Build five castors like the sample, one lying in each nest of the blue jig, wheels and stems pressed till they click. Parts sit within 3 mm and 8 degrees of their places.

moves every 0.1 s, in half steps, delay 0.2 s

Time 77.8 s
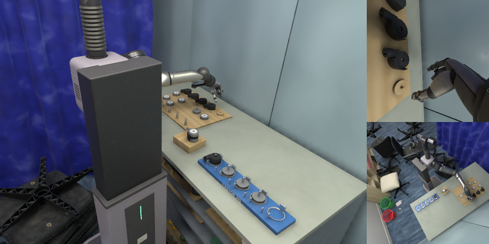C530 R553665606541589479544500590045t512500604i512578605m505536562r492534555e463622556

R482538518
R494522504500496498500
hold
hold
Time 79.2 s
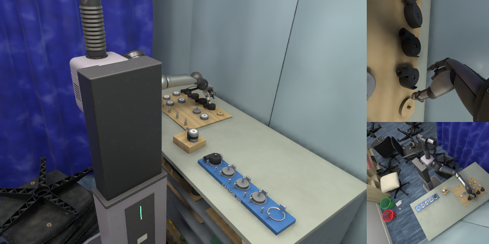C530 R547673614547587482536500593045t512500604i512578605m505536562r492534555e461624554

R500534496500498500500
R500542498
R498540498t501506501i501494501
R498532498t500502500i500498500
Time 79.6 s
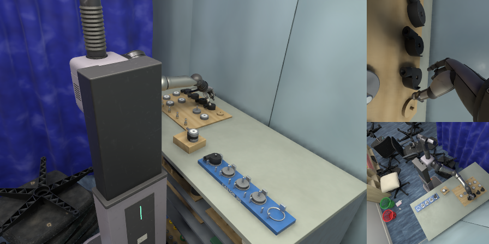C530 R547676613547587482535500594045t512500604i512578605m505536562r492534555e462625554

R498520498t501508501i501493501
Rt501514500i501486500m500500497r500500498
Rt500502500i500499500m500500501r499500500
Rt500506500i500494500m500500498r500500498
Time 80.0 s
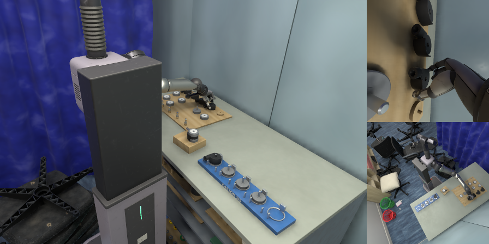C530 R547682613547587483535500594038t513505605i513574606m505536562r492534555e464626553

Rt500513499i500487499m500500498r500500498
Rt501518498i501482498
Rm500500497r500500498
Rt501519497i502480497m500500497r500500498
Rt501520497i502480496r500500498
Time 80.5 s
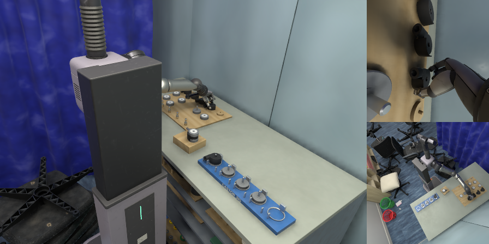C530 R547682613547587483535500594032t513509605i513570606m505537559r492534553e464626553

Rm500500497r500500498
Rr500500498
hold
R498488500m500501498r500501498e502502498
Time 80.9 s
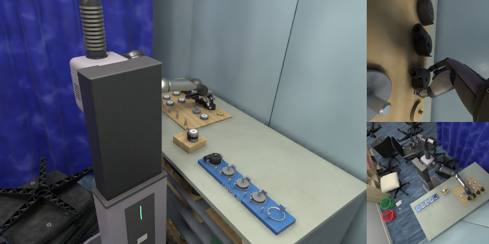C530 R547682613547587483535500594031t513509605i513569606m505537555r492534550e464626553

R498470500e494498502
R498442498e486490508
R498412498e478480516
R498402498r500501499e478476520
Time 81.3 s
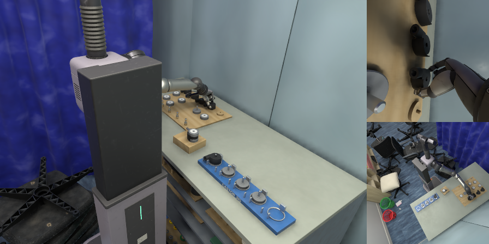C530 R547680613547587483535500594032t513509605i513569606m505537553r492535548e464626553

R498412498e484476518
R498438498
R500464498
R500484498
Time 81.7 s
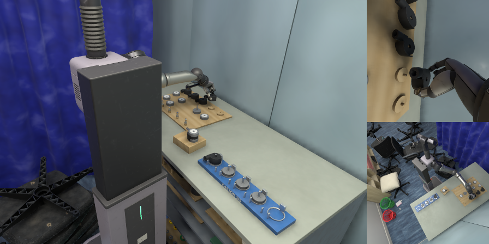C530 R547666613547587483535500594032t513509605i513569605m505538553r492536547e460623555

hold
hold
hold
B505497496
B511494490
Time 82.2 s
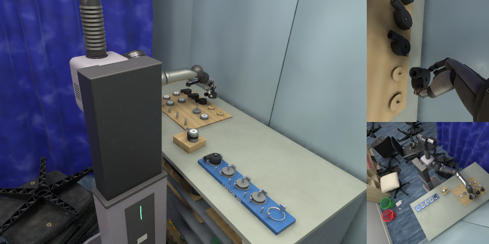C530 R547663613547587483535500594032t513509605i513569605m505538553r492536547e459622556

B512493489
hold
hold
hold
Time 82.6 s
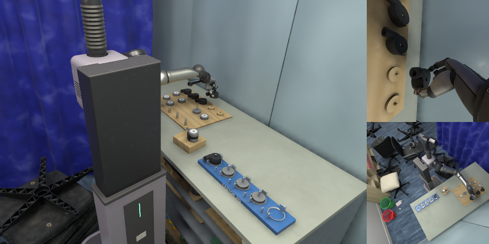C530 R550663615547587481537500593032t513509605i513569605m505538553r492536547e461622559

hold
hold
hold
hold
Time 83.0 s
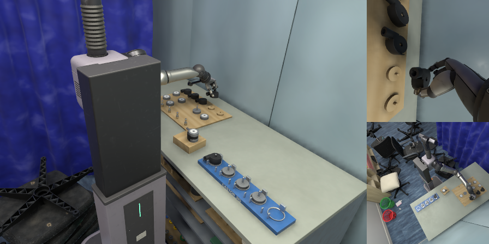C530 R550663615547587482537500593032t513509605i513569605m505538553r492536547e461622560

hold
R498496476
R498498452
R498498416
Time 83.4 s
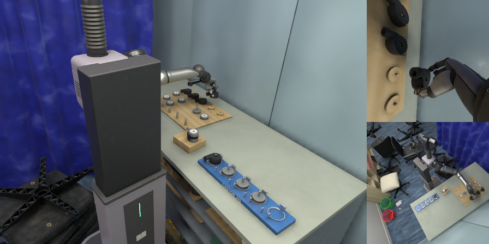C530 R550663615547587482537500593032t513509605i513569605m505538553r492536547e461622560

R498498386e462538474
R497498364e464546466
R497498354500498500500e470548462
R497498350e476544462
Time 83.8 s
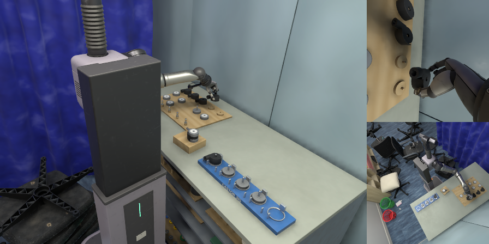C530 R550663601547587482537500593032t513509605i513569605m505538553r492536547e456625558

R497498350e484542462
R497498350e492540460
R497498350e500538460
R497498350e506536460
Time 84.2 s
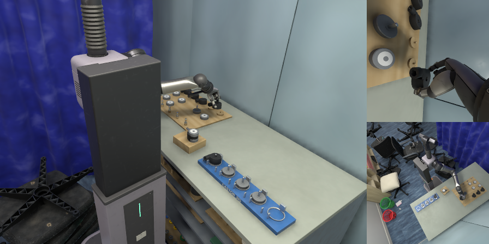C530 R550663577547587483536499593032t513509605i513569605m505538553r492536547e451633551

R497498352500498500500e514534460
R497498352e522534458
R497498352e528532456
R497498350e534532454
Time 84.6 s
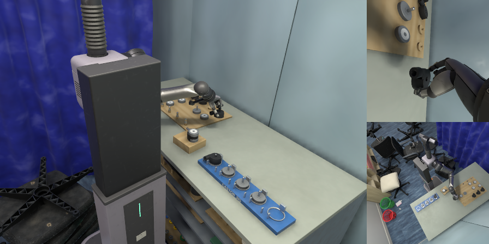C530 R550663553547587483535499594032t513509605i513569605m505538553r492536547e451639544

R497498350e540530452
R497498352498500500500e546530448
R497498352e552528442
R497498352e554526436
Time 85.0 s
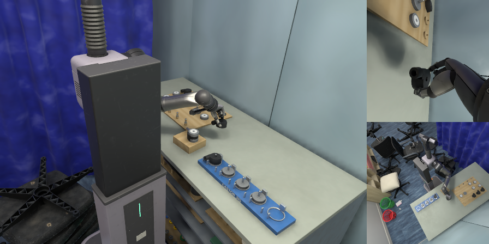C530 R550663529547587483535499594032t513509605i513569605m505538553r492536547e456644537

R497498352500498500500e558522430
R497498352e558518424
R497498352e558516416
R495498350e554512410
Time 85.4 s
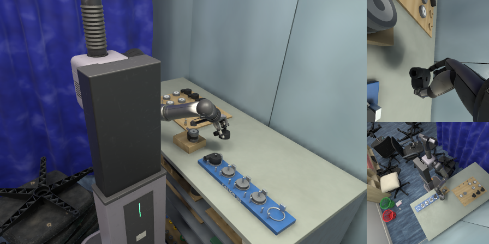C530 R550663505547587484534500594032t513509605i513569605m505538553r492536547e465649527

R495498352e550508402
R495502354
R495510364500498500500
R496522396
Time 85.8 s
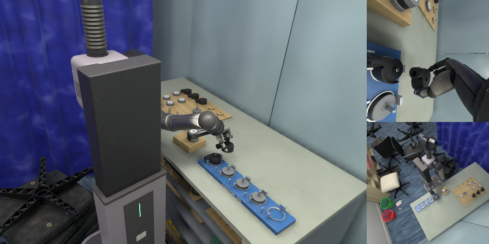C530 R550663481547587484533499594032t513509605i513569605m505538553r492536547e474651513

R496530434
R496526468
R496514488498502500500
hold
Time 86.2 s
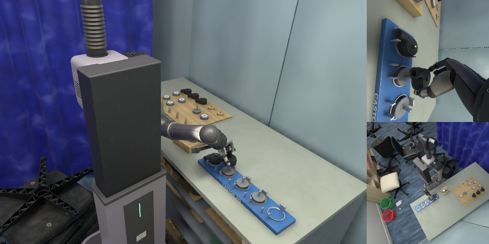C530 R550667464547587485532499595032t513509605i513569605m505538553r492536547e478651500

R498500500
hold
hold
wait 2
R496498504
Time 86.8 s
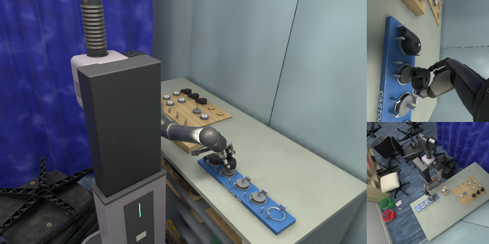C530 R550669464547587484533500594032t513509605i513569605m505538553r492536547e478651499

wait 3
R498498500
hold
hold
R498504500
R498510502
R498522502
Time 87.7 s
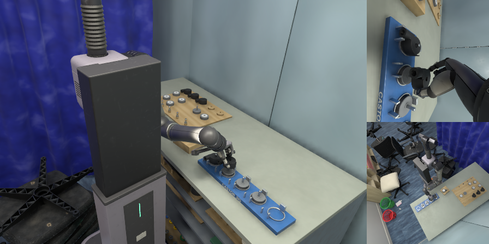C530 R550669464547587484533500594032t513509605i513569605m505538553r492536547e478651500

R498532502
R498538502
R496538500
R496532500
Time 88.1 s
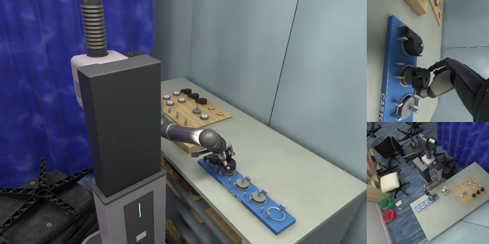C530 R550672464547587484533500594032t513509605i513569605m505538553r492536547e477651500

R496524500
hold
hold
R498500500
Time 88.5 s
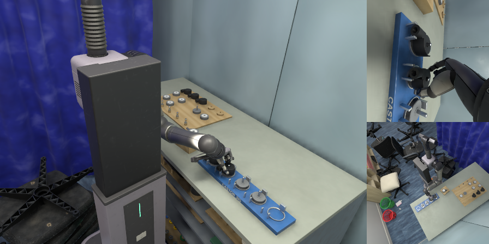C530 R550677464547587484533500594032t513509605i513569605m505538553r492536547e475652501

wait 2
R498500500t501510499i500490499
Rt501500500i500499500
Rt500498500i500501500
R498494500t500497500i501503500
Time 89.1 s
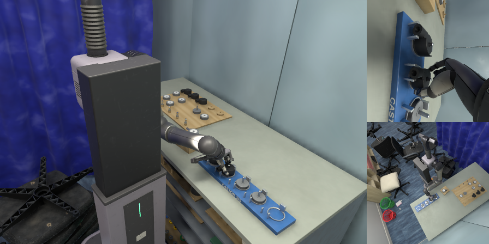C530 R550678464547587484533500594032t513508605i513569605m505538553r492536547e475652501

R498478500t500497500i501504500
R498456504t500499500i500501500
R496434526t500495500i500506500m500499503r500499503
R492422554i499505500m500499506r500498505
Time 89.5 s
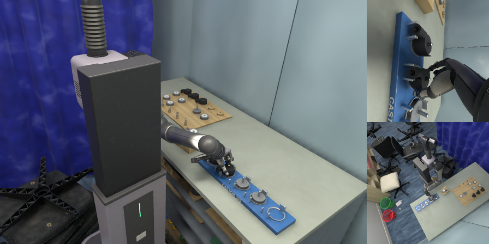C530 R550677464547587484533500594037t513505605i513573605m505538553r492536547e475652501

R490434590m500499506r500498505
R488456616m500500505r500499505e474498576
R486476632500500500500t500499500i500501500m500500504r500500504e458496588
R487488638e448492592
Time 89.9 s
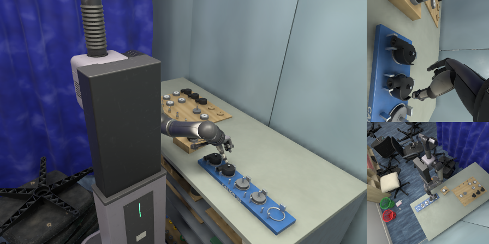C530 R549666474547587484533500594043t513501605i513578605m505536559r492534552e476651506

R487494640e442488592
R487496642e438482588
R487496642e436478582
R487496642e434474574
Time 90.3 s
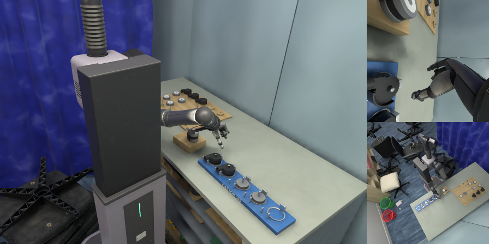C530 R547664496546587483533500594045t513500605i513579605m505536562r492534555e468650520

R487498642e434470568
R487498642e436468562
R487496642e438466556
R487496642e442464550
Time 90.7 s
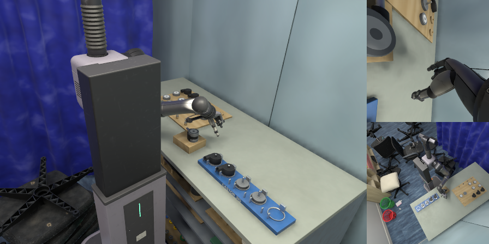C530 R545664519546587483534500594045t513500605i513579605m505536562r492534555e458647533

R487498642e448462544
R487498642500502498500e454462542
R487498642e460462540
R487496642e468460538
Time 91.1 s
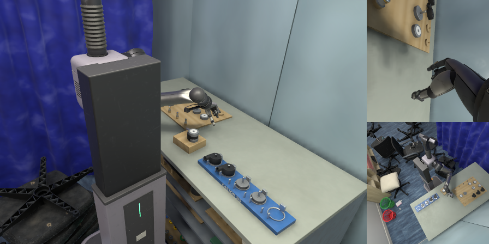C530 R543664542546587483534500594045t513500605i513579605m505536562r492534555e448641541

R487496640e476460536
R487496640e482458536
R487496640e490458536
R487496640e496458536
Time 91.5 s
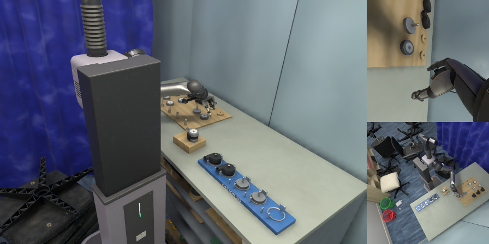C530 R541664565546587482535501594045t513500605i513579605m505536562r492534555e442634548

R487496642e504458536
R487498640e512458536
R487496640e520456536
R487498640502500500500e528456536
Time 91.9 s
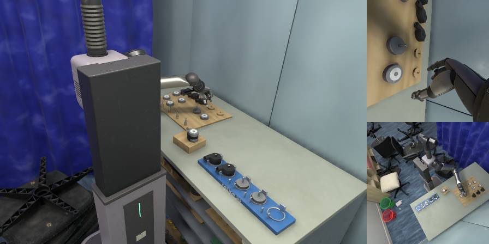C530 R539664588546587482535501594045t513500605i513579605m505536562r492534555e441627554

R487498640e538456534
R487502640e550460530
R486514634502500498500e564468524
R488530620e576480514
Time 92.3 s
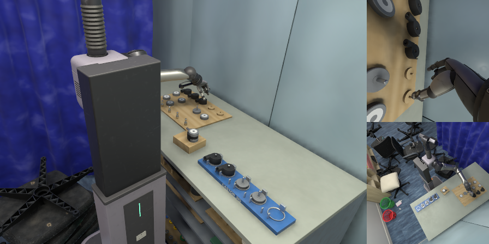C530 R537664611546587482535501594045t513500605i513579605m505536562r492534555e445620560

R490542584
R494546548
R496534518
hold
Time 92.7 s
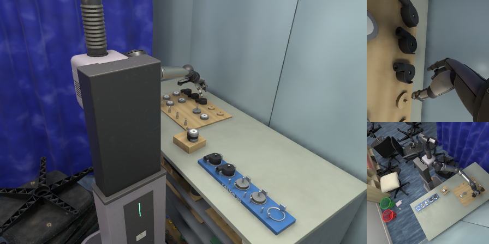C530 R535669630547586482535500594045t513500605i513579605m505536562r492534555e456616563

hold
hold
hold
hold
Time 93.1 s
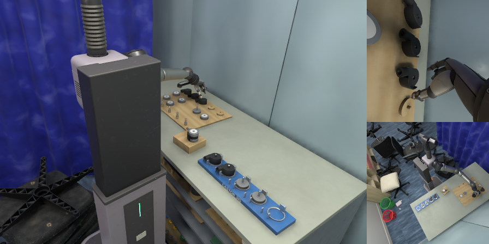C530 R535673631547587483535500594045t513500605i513579605m505536562r492534555e459617562

hold
R500498496
R500498494
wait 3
R500508498
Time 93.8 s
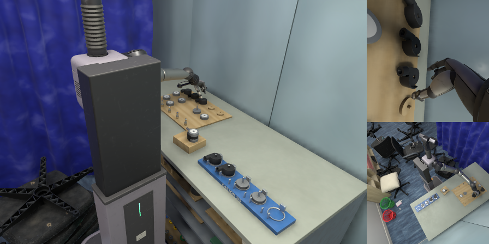C530 R535673631547587483535500594045t513500605i513579605m505536562r492534555e459617562

R500518500
R500534500
R500542500t500502500i500498500
R500542498t500503500i500495500
R500532498t500501500i500498500
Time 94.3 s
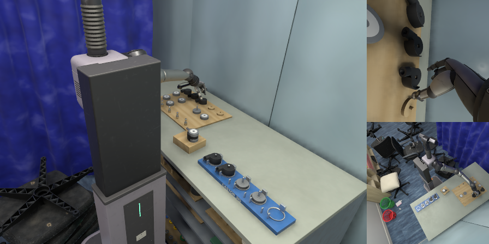C530 R535675631547587483535500594045t513500605i513579605m505536562r492534555e461618562

R500518498t500505500i500495500
R498508498t500500499i500501500
hold
Rt500501500i500497500
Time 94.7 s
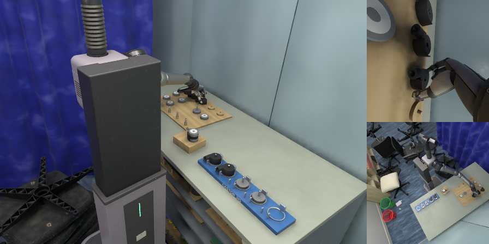C530 R536682631547587483535500594041t513502605i513575606m505536562r492534555e465620560

Rt500505500i500496500
hold
Ri500496500
Rt500504500i500496500
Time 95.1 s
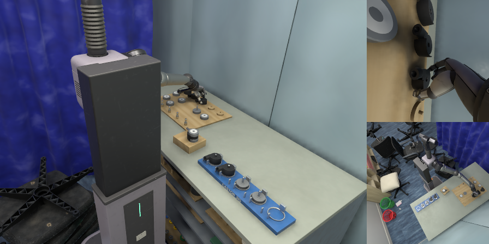C530 R535682631547587483535500594036t513506604i513572606m505536562r492534555e465620560

Rt500503500i500497500
Rt501511499i501489499m500500498r500500499
Rt501519498i502481498m500500497r500500497
Rt501521497i502479497
Rt501523496i502477496m500500497
